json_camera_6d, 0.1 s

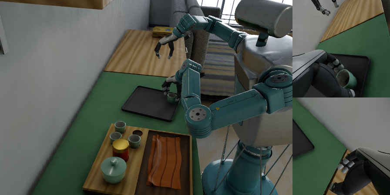R 102 -233 1360, -6 85 53, -99 -10 5, 39, tips 15 20 125, 21 74 125, 4 74 125. L 129 -9 1206, -6 85 52, 60 45 -66, 58, tips 15 -10 124, 21 -83 125, 4 -83 126. Base. Camera 659, 6 -85 -52
{"right": {"position": [0.102, -0.233, 1.360], "rotation": [-0.099, 0.520, -0.848, -0.993, -0.104, 0.052], "gripper": 0.039, "thumb": [0.015, 0.020, 0.125], "index": [0.021, 0.074, 0.125], "middle": [0.004, 0.074, 0.125]}, "left": {"position": [0.129, -0.009, 1.206], "rotation": [0.797, -0.277, 0.536, 0.601, 0.449, -0.661], "gripper": 0.058, "thumb": [0.015, -0.010, 0.124], "index": [0.021, -0.083, 0.125], "middle": [0.004, -0.083, 0.126]}, "base": [0.000, 0.000, 0.000]}

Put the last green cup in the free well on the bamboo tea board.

{"right": {"position": [0.102, -0.233, 1.360], "rotation": [-0.100, 0.519, -0.849, -0.993, -0.105, 0.053], "gripper": 0.039, "thumb": [0.015, 0.020, 0.125], "index": [0.021, 0.073, 0.125], "middle": [0.004, 0.074, 0.125]}, "left": {"position": [0.129, -0.006, 1.208], "rotation": [0.797, -0.278, 0.536, 0.601, 0.449, -0.661], "gripper": 0.058, "thumb": [0.015, -0.012, 0.124], "index": [0.021, -0.082, 0.125], "middle": [0.004, -0.081, 0.126]}, "base": [0.000, 0.000, 0.000]}
